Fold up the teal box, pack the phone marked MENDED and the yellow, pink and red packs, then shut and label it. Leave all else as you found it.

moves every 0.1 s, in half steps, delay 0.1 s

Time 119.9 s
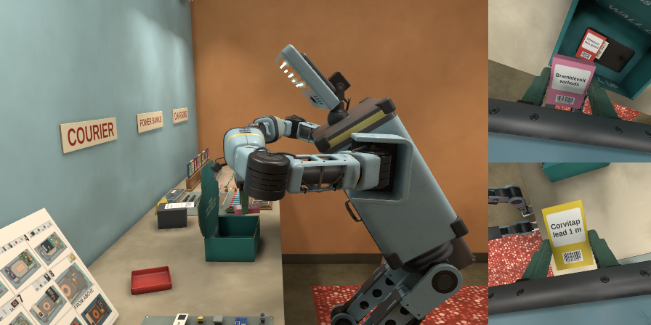C509 R504583626496594466401500512054e552533707 L494583543500600500491500600054e509540468

B497518503
B497516502
B497515502
B498513502
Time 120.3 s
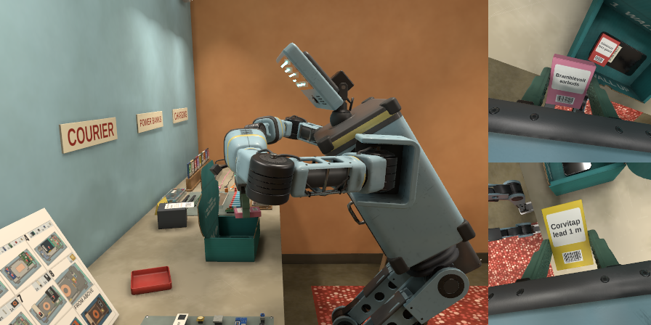C509 R504583618496594466401500511054e551533699 L495583534500600500490500599054e510540460

B498512502
B498510501
B499508501
B499506501
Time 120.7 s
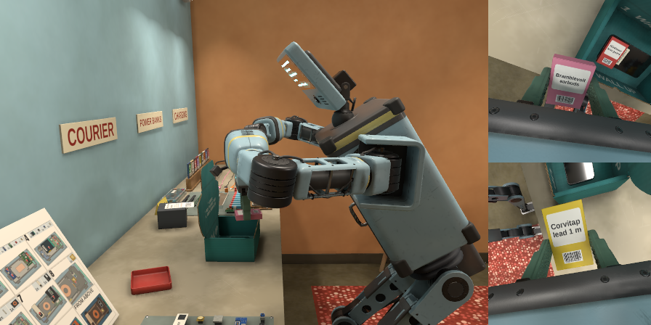C509 R504583613496594466401500510054e551533694 L496583529500600500489500599054e511540455

B499505501
hold
hold
hold
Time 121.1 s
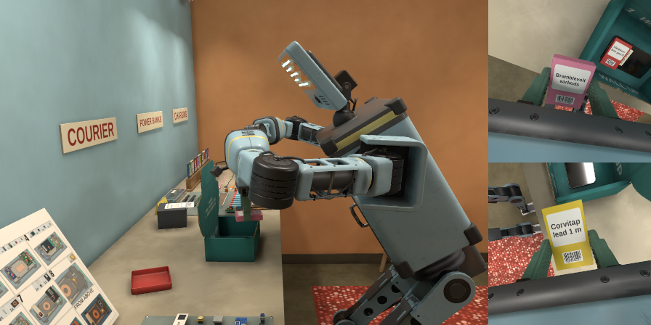C509 R504583611496594466401500510054e551533693 L496583528500600500489500599054e511540453

R495504489502500499500
R488508472504500499500
R477516450507500500500
R467524431512500499500
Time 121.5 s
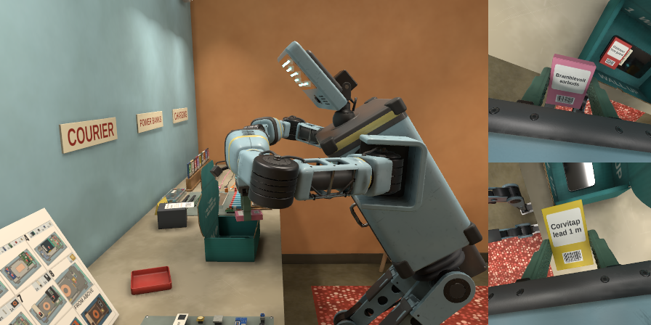C509 R501585606497595469401500510054e544532688 L496583528500600499489501599054e511540453

R458530415513500498500e412486415
R455534407513500498500e414488404
R458538412510500500500e427496405
R464546423
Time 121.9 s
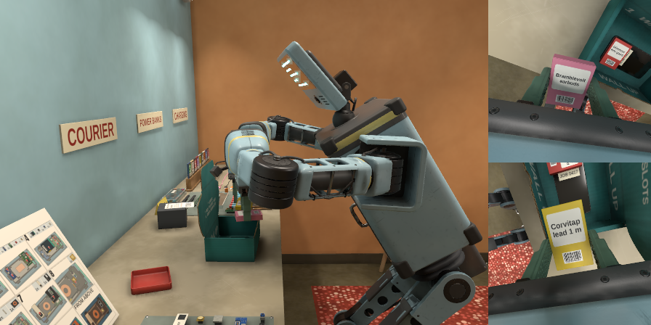C509 R492593587498597477400500510054e527530669 L496583528500600499489501599054e511540453

R472558446496502501500
R482568466490502502500
R491572487485500503500
R498568497484500501500
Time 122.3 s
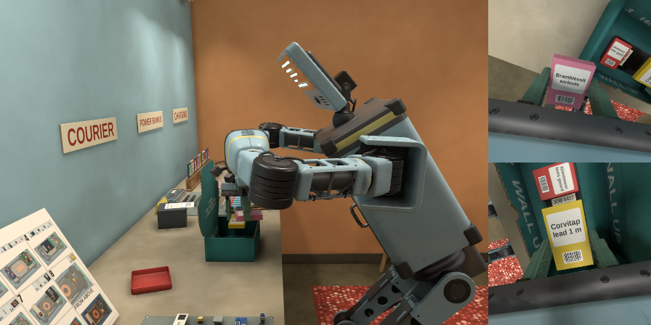C509 R488606578497596472401500510054e521539663 L496583528500600499489501599054e511541453

R501556502488500501500e507536517
R500542500494500502500e504522509
R500528500497500502500e502514503
R498516501498500501514
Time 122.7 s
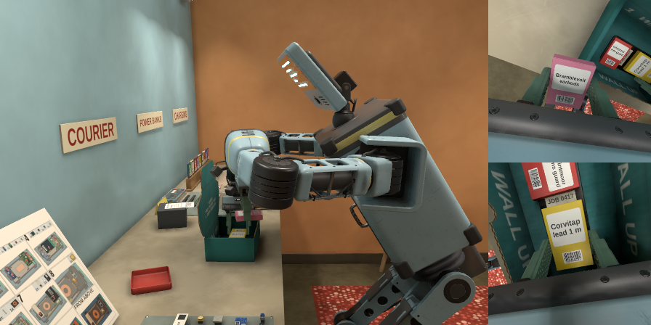C509 R488616578496594466401500510054e522546665 L496583528500600500489500599054e511540453

R498506501
hold
hold
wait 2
R500486500509500499500 L495504513500504500500
